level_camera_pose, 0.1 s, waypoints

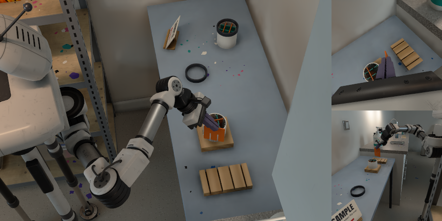R 87 1288 849, 64 75 -17, -26 0 -97, 2. Base. Camera 2300, -5 81 58, 100 6 0
R522822462564575483474500403002 B500500500

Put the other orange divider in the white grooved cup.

R524823476565576504505500400000
